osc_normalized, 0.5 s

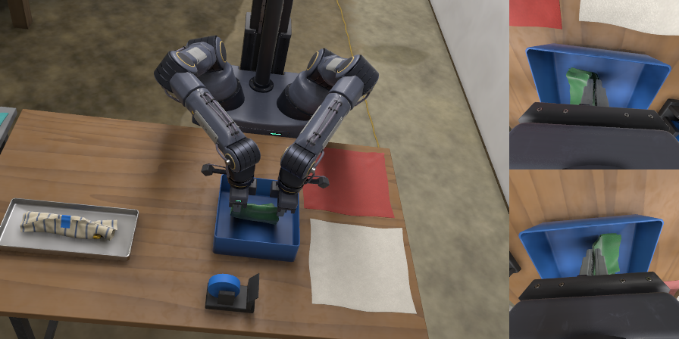R 582 -58 84, -9 4 -100, -100 -1 9, 4. L 581 64 83, -9 -4 -100, 100 0 -9, 4. Base. Camera 1533 -121 1248, -68 7 -73, -3 99 12

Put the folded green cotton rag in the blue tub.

[0.124, 0.003, -0.181, -0.001, 0.021, 0.001, 0.93, 0.124, 0.000, -0.172, -0.002, 0.024, -0.012, 0.98, 0.000, 0.000, 0.000]
